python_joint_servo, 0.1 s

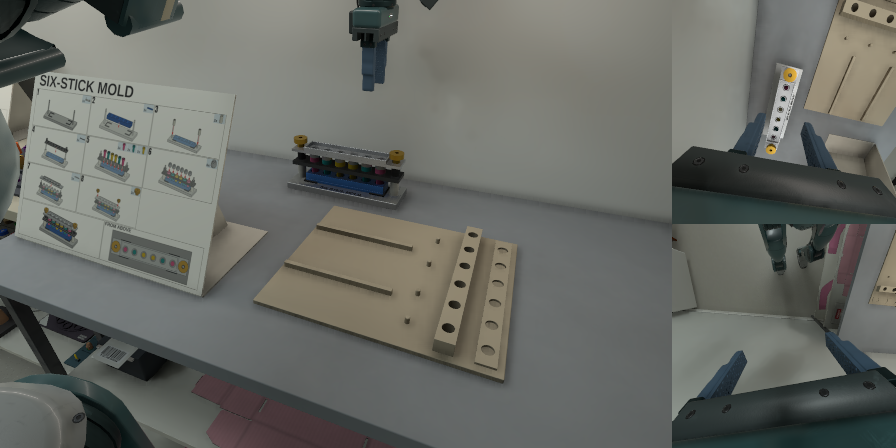R joints -39 137 81 112 -46 100 -110, 317 -153 492, 0 0 -100, 0 100 0, 110. L joints 18 106 -46 62 -64 75 -59, 252 735 242, 0 0 -100, -32 -95 0, 50. Torso joints 494. Base. Camera 246 -42 425, -7 84 -54, 100 8 0
right.servo_j([-0.688, 2.396, 1.419, 1.954, -0.801, 1.750, -1.911])
right.gripper.move(0.110)
left.servo_j([0.320, 1.844, -0.797, 1.075, -1.110, 1.306, -1.028])
left.gripper.move(0.050)
torso.move(0.494)
base.move(0.000, 0.000, 0.000)

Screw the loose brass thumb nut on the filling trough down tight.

finish()
